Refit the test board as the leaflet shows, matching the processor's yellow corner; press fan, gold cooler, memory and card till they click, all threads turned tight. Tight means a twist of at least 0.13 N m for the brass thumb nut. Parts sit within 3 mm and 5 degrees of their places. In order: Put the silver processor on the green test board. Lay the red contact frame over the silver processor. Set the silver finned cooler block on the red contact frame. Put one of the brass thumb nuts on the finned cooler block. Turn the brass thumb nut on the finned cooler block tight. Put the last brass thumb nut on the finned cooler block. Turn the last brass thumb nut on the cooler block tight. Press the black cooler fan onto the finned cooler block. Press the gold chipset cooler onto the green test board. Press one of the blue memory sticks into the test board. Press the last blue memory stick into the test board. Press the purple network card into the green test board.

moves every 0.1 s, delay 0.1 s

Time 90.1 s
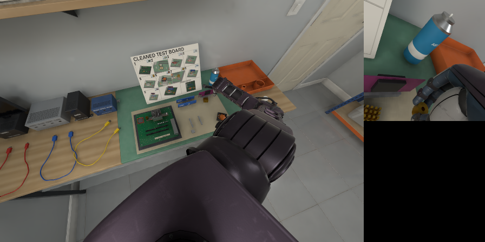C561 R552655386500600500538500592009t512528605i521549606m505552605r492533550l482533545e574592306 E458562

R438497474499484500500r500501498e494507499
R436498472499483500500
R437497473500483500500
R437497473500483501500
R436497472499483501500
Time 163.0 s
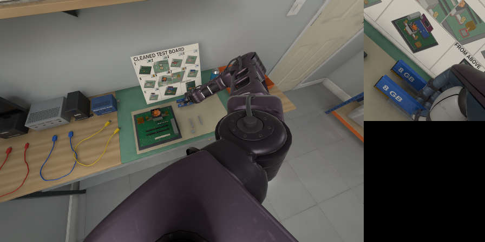C561 R509665375500600500470500595002t513533604i520547605m505547606r492534554l482533549e554567335 E458562

R499487498500499500500r500500498l500500498
R498483497500496500500r500500498l500500498
R496483495500492500500
R493487492500486500500t501514495i498492497r500500498l500500498
R489491489500480500500
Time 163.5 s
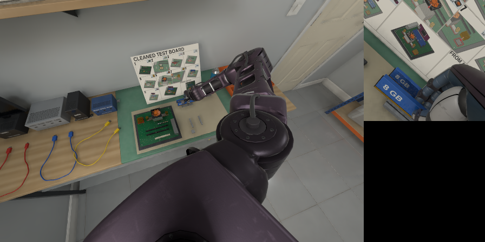C561 R508658374500600500462500593002t513533604i520547605m505547605r492534551l482533546e558562334 E458562

R486491487500475500500
R484491484500472500500r500501498l500501499
R484490483500469500500
R483490483500469500500
R483490484500469500500
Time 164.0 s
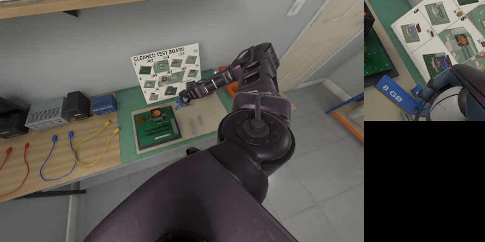C561 R501654367500600500424500565002t513532604i520547605m505547605r492535548l482534544e558558335 E458562

R483490484500469500500
R483490484499469500500
R483490483499469500500
R484490483500469500500
R484490483500469500500
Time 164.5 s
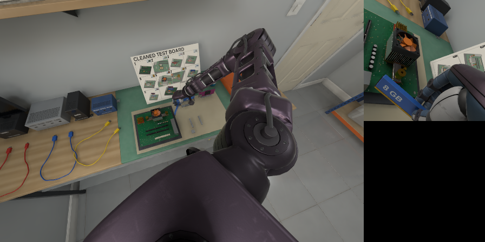C561 R493649359500600500401500515002t513532604i520547605m505547605r492535548l482534544e550551339 E458562

R483490484500470500500e486499504
R483491483500469500500e485501504
R484491483499469500500e486503503
R483490483499469500500e488505502
R483490483500469500500e488509502
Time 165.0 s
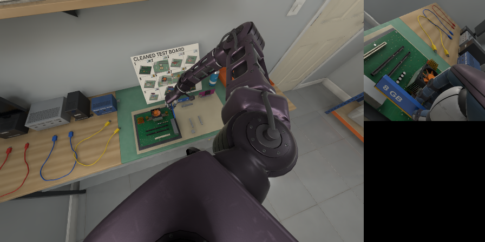C561 R485644351499600500408499462002t513532604i520547605m505547605r492535548l482534544e542551341 E458562

R483490483500469500500e486510502
R483490483500469500500e486511501
R483490483500469500500e480508502
R484490484500469500500
R483490483500469500500
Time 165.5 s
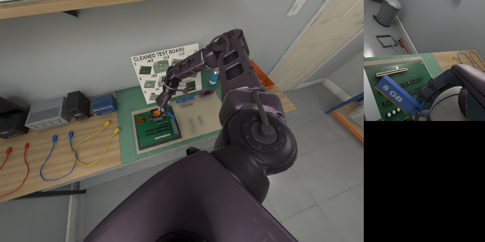C561 R476639343500600500442500419002t513532604i520547605m505547605r492535548l482534544e533555342 E458562

R483490483500470500500
R483490482500469500500
R484490483500469500500
R484491483500470500500
R485492484501471500500
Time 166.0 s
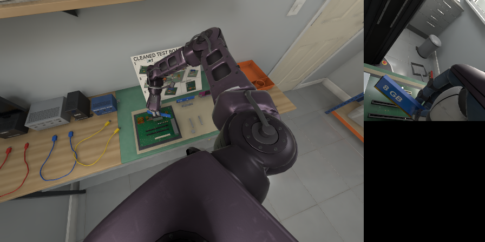C561 R468635335500600499493499400002t513532604i520547605m505547605r492535548l482534544e517554342 E458562

R487500486501475500500
R489512488500480500500
R493525492500486499500
R496533495500492499500
R498537497500496500500
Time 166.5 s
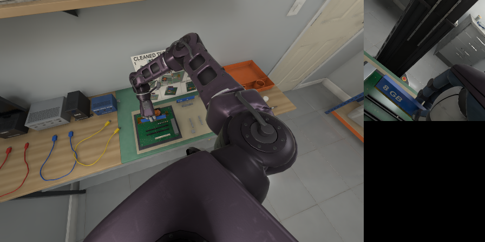C561 R463640330500600500529499404002t513532604i520547605m505547605r492535548l482534544e504560338 E458562

R499538498
R500533498
R500525498
R500514499
R500506499
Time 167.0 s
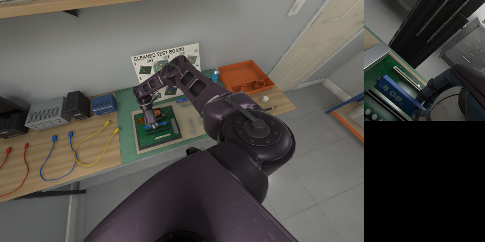C561 R462656329500600499531499405002t513532604i520547605m505547605r492535548l482534544e500570334 E458562

hold
hold
R500499499501500500500
hold
hold
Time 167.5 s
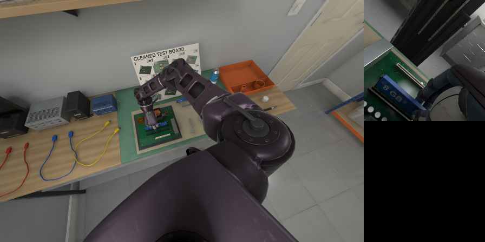C561 R462657329500600500530500405002t513532604i520547605m505547605r492535548l482534544e500572333 E458562

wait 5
R501501499498499499500
R500502499496498498500
R500502499
R500502499
hold
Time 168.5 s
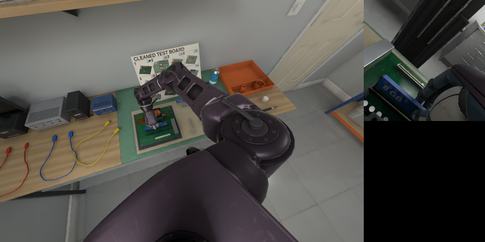C561 R463658329502600496532496405002t513532604i520547605m505547605r492535548l482534544e498574332 E458562

R500502499
R500504499
R500505498
R500504498
hold
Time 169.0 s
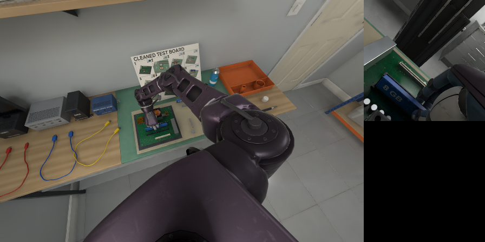C561 R463660329502600496532496405002t513532604i520547605m505546605r492535548l482534544e497575331 E458562

R500501499
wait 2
R500503499t502525488i497487494m500488493r500501500
R500504500t505537476i496480489m499482488
R500506500t506540472i496478488m497480487l500501500
R500507500m496481488r499501499l500501499
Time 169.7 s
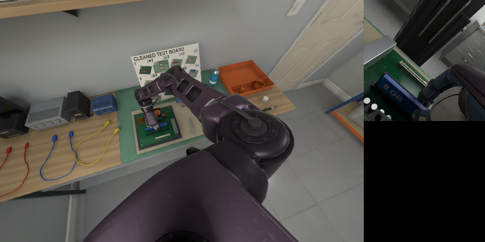C561 R462661330502600496532496405000t513534604i519546605m507546604r492535548l482534544e496576331 E458562

R499508500m497480488
R499510500
R499511500
R499511500
R500508500
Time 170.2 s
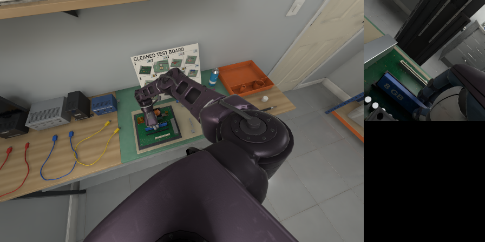C561 R462661331502600496532496405000t513534604i519546605m506546605r491536547l482535543e495578330 E458562

R500503499
R500499499
R501495498
hold
Rt507539472i496479489m498479487
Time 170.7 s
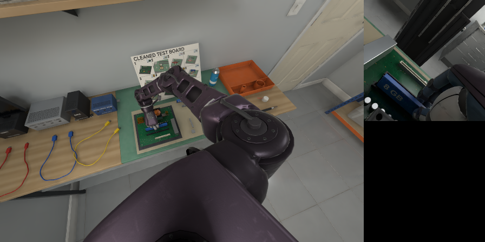C562 R463660329502600496532496405000t513534604i519546605m506546605r491536547l482535543e497575331 E458562

R500496498
hold
R500496498
Rt503523489i498489495m499489494
Rt500501500i500501500m501500500
Rt500498500i500502500m501502500
Rt500497500i500504500m501504500
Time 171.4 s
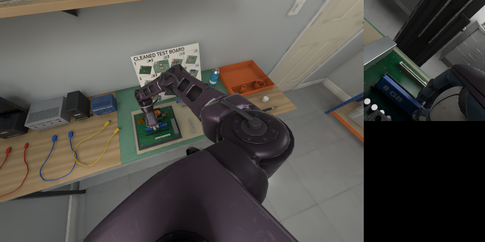C562 R463660329502600496532496405003t513532605i519548605m504547606r491536547l482535543e497575331 E458562

Rt500497499i500504500m500504499
Ri500502500
Rm500502500
Rt500498500r500498502l500499503
R500499499r500498505
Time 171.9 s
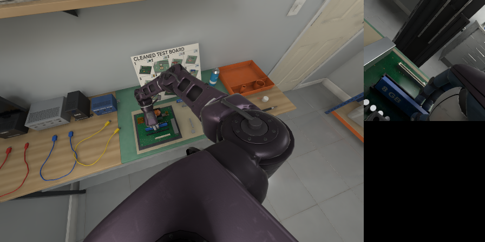C561 R463660329502600496532496405011t512528604i519551605m505552605r491536547l481535543e497575331 E458562

R500496499t500499501i501501500r500499504l501498505
R500492499l500500503
R500488499r500500502l500500502
R500488499l500500501e501488505
Rr500500502
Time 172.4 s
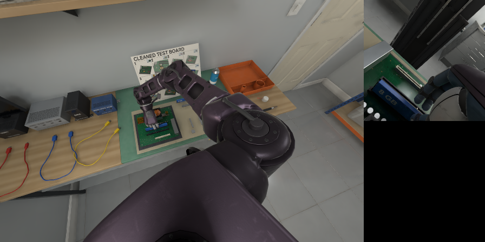C561 R463656329502600496532496405012t512527605i520552605m505552605r491534552l481534548e498571333 E458562

Rl501500501
R500499498r500500502
hold
Rl500500501
R500498499t500497500i500502500m501502500r500500501
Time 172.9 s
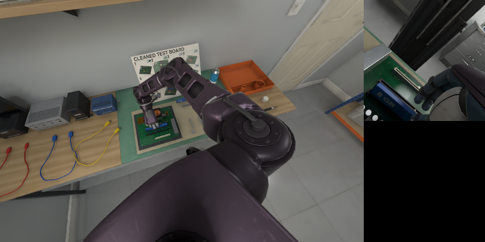C561 R463655329502600496532496405012t512527605i520552605m505552605r491534555l482534549e498571333 E458562

R500489499l500499501
R500479500501501500500t500498500m500502500
R502469502503505503500
R506466503506509506500
R509475506509515511500
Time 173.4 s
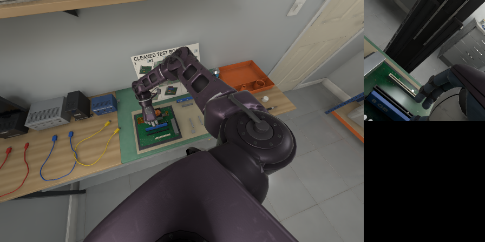C561 R464644331498600501526502403017t512525605i520554605m505554605r491534555l482533550e506560339 E458562

R512489509512520514500
R514499512512525516500
R515503513511527517500
R516505514509528518500e556502499
R516506515509528518500e554504495
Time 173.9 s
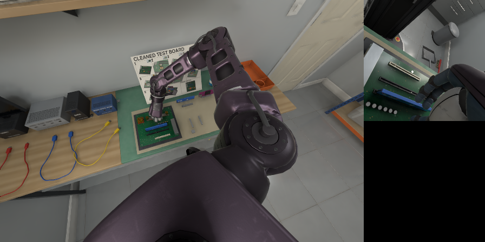C561 R469643337479595524486521403017t512525605i520554605m505554605r491534555l482533550e526554342 E458562

R516506515508528518500e545504493
R515506515506527517500e535501493
R514506515501527515500e530506492
R513505516497527513500e528510491
R514505517495526512500e527515489
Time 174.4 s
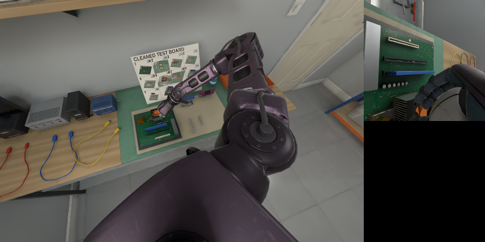C561 R477646347470584545433515427017t512525605i520554605m505554605r491534555l482533550e550557338 E458562

R514505517494526512500e529519486
R514505517495526511500
R514505517495526511500
R513505517496526512500e526524480
R515504517496526512500e520522482
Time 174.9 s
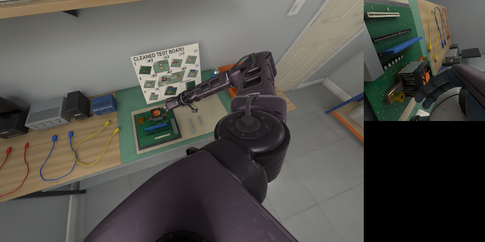C561 R484649357475583549407493465017t512525605i520554605m505554605r491534555l482533550e563567331 E458562

R514504516496526513500e515516485
R513504516496526513500e509513489
R512505517496526513500
R512505517496526513500
R513505517494526512500
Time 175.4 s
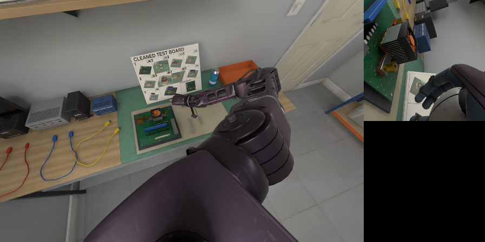C561 R492651366480582553405470511017t512525605i520554605m505554605r491534555l482533550e567574325 E458562

R513505517492526511500
R513505518488527509500
R513504519485528508500
R513503520483528506500
R513504519482527505500
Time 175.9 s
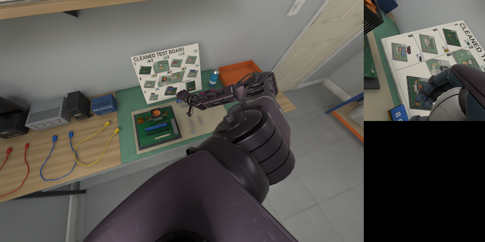C561 R499654375490591541428465560017t512525605i520554605m505554605r491534555l482533550e566576325 E458562

R512504519480528504500
R512504518480527502500
R510503516480523500500e486488513
R508502513480519498500e485488513
R506501509484514498500e487492510
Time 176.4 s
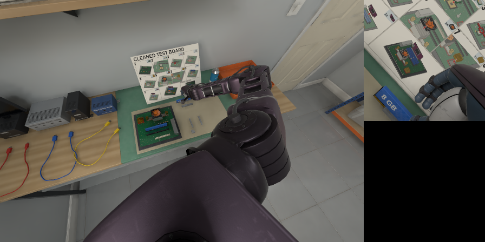C561 R505656383497599513460487591017t512525605i520554605m505554605r491534555l482533550e562573329 E458562

R503501504489509499500
R501500502
R500499500
R500499499500500499500
hold
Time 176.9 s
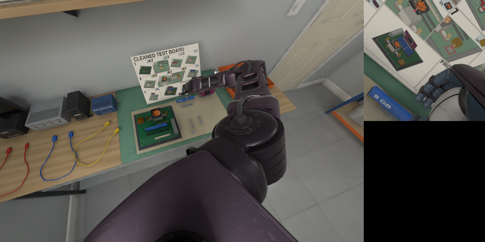C561 R507657385499600500470500595017t512525605i520554605m505554605r491534555l482533550e558571332 E458562

hold
hold
R500508498
R500517498
R499520499
R499516499
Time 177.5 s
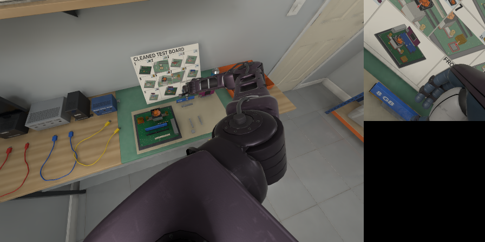C561 R507661385500600500470500595017t512525605i520554605m505554605r491534555l482533550e555574332 E458562

R500509500
hold
R500500499
hold
hold
Rt500506500i500495500m500495500
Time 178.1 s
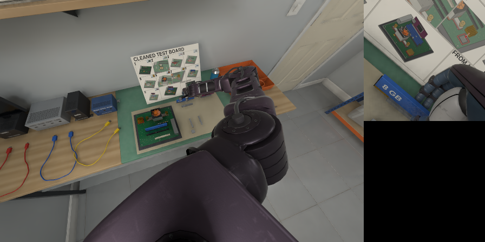C561 R507665385500600500470500595017t512525605i520554605m505554605r491534555l482533550e554576331 E458562

hold
Rt500506500i500495500m500495500
Rt500506500i500495500m500495500
Rt500505500i500495500m500495500
Rt500501500i500497500
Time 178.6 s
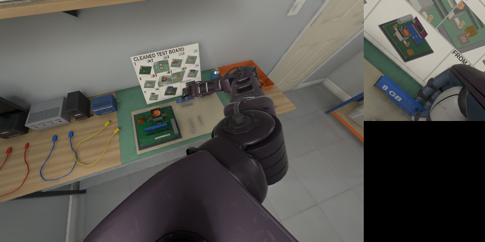C561 R507665385500600500470500595004t512531605i521548606m505548606r491534555l482533550e554576331 E458562

Rt501507497i499497498m500498498
Rt502513495i498495498m500496497r500500498l501500498
Rt502517493i498494497m500494496
Ri498493497r500500498
R499496499i498492497m499492496r500500498l501500498
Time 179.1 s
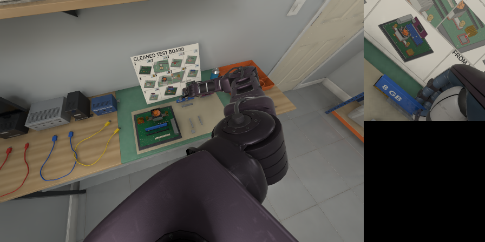C561 R507665385500600500470500595002t513533604i520547605m506547605r491534554l482533548e554576331 E458562

R499492499r500500498
R499487498500499500500r500500498l501500498
R498483496500496500500
R496483493500491500500t502514495r500500498l500500498
R493487490500486500500
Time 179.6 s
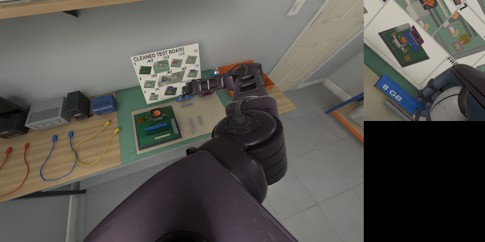C561 R506659383500600500464500593002t512533604i520547605m505547605r492534551l483533546e557572332 E458562

R490491486500481500500
R488491482500475500500m500493497r500501498l500501498
R486491479500471500500
R485490478500469500500e497482507
R486491479499472500500
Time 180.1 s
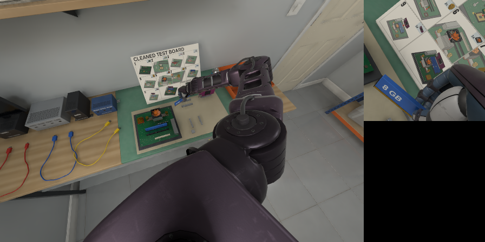C561 R500654375500600501428500569002t512533604i520547605m505547605r492535548l482534543e559566333 E458562

R488492482499475500500t501515494r500501499l500501499
R488494483499478501500
R490494486500481501500
R493494489500485500500
R495494491500488499500
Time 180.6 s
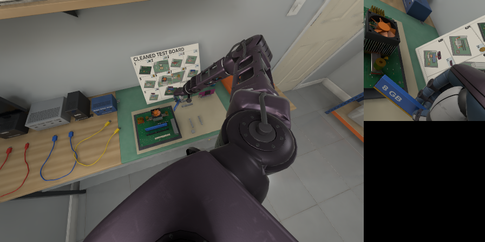C561 R495651368499600500408499538002t512533604i520547605m505547605r492535548l482535543e550554339 E458562

R495495491500489500500
R495497490500488500500
R493496488499485500500
R489493484500479499500
R487491480500473499500
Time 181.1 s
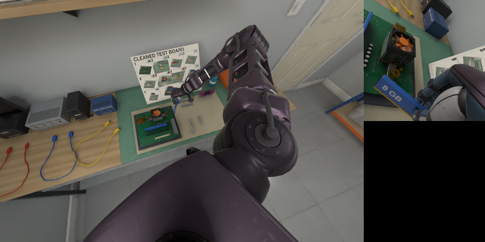C561 R492649363499600500402499518002t512533604i520547605m505547605r492535548l482535543e547552339 E458562

R486491478500469499500
R485490478500468500500e491500502
R485490478500469500500e494503501
R485490477500469500500e493504501
R485490477500469500500e489505502
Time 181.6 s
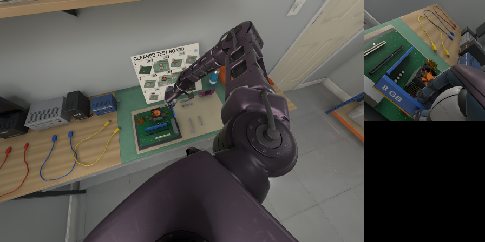C561 R484644351500600500408500460002t512533604i520547605m505547605r492535548l482535543e542551341 E458562

R485490478500469500500e488508502
R485490478499469500500e489511501
R485490478499469500500e487511501
R486490478500469500500
R485490478500469500500
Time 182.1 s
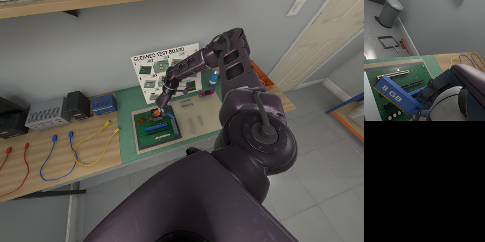C561 R477639341500600500443500418002t512533604i520547605m505547605r492535548l482535543e535554342 E458562

R485490477500469500500
R485490477500469500500
R485490477500469500500
R485490478500469500500t502514495m499492496r500501499
R486493479500470500500
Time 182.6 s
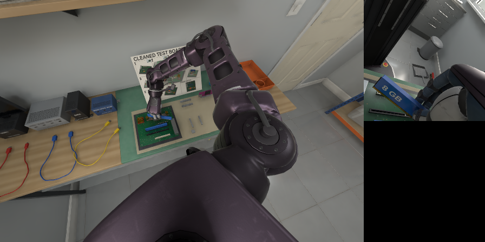C561 R469634330500600500494500400002t512533604i520547605m505547605r492536547l482535543e520553342 E458562

R487498480500473500500
R490509484500479500500
R493521488500485500500
R496531492500491499500
R497536495500495500500
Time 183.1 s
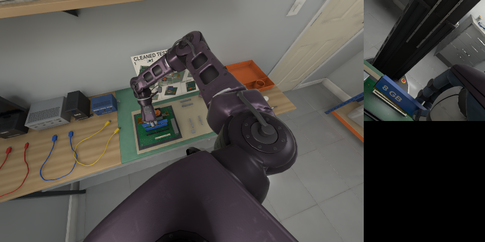C561 R465641323500600500528500404002t512533604i520547605m505547605r492536547l482535542e507558339 E458562

R499537498
R500535499
R500528499501500500500
R500518499
hold
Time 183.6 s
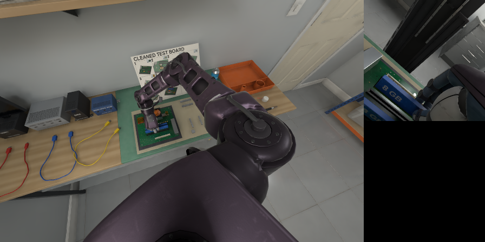C561 R465657323500600500530500405002t512533604i520547605m505547605r492536547l482535542e503570335 E458562

R500502499
hold
hold
R499500499498500499500
R499502500496500498500
hold
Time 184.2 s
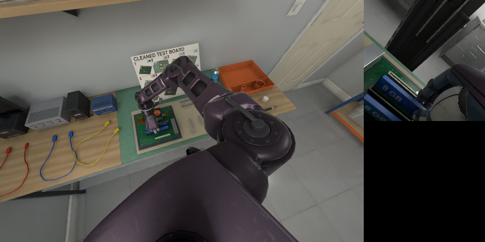C561 R464658323501600498530498405002t512533604i520547605m505547605r492536547l482535542e502570335 E458562

R500502499
R500501499
R500502499
R500504499
R500505499
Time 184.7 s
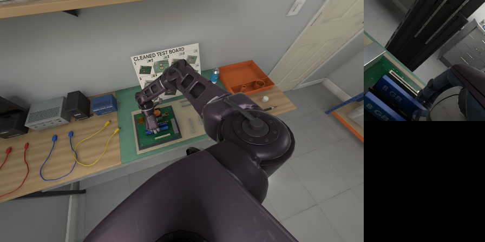C561 R464659323502600496530496405002t512533604i520547605m505547605r492536547l482535542e501573334 E458562

R500504498
hold
hold
R499503499t503524488i498488494m500488493r500500501l500500501
R499505500t506537477i496481490m499481488
R499506500t507540473i495479489m498479487
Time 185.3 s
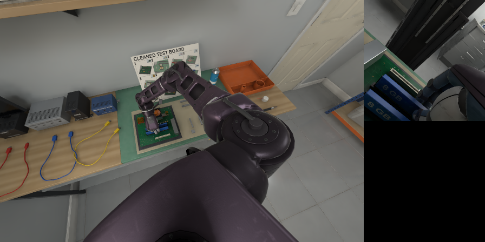C561 R464661323502600496530496405001t512533604i520547605m506547605r492536547l482535543e500574333 E458562

R500507500t506539473m497479486
R500509500r500500499
R499510500l500500499
R499511501t508539472m498480488
R499512501
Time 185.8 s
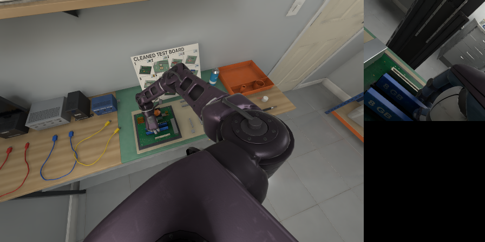C561 R464661324502600496530496405000t512535604i521547605m505547604r492536547l481535543e499575333 E458562

R500508500
R501503499
R501499499
R501496499
R501496498
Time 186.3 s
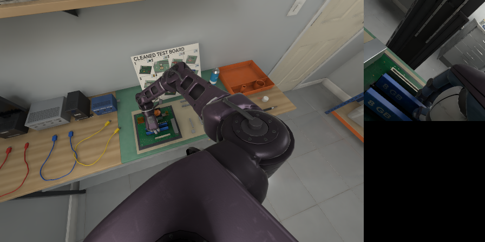C561 R464660323502600496530496405000t513535604i521547605m506547605r492536547l481535542e501574333 E458562

R501496498
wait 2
Rt503523489i497489495m498489494
Rt500501500i500500501m500499500
Rt500498500i500502500m501502500
Rt501497500i500504500m501504500
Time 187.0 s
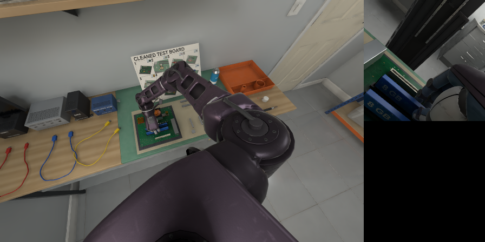C562 R465660323502600496530496405002t512533604i521547606m505547605r492536547l481535542e501573333 E458562

Rt501495499i500505499m500505499r500500501l500500501
Ri499504500m500503500r500497503l500499502
Rt500497500i499501500m500501500r500498505l501498505
Rr500499503l501499503
R500499499r500500502
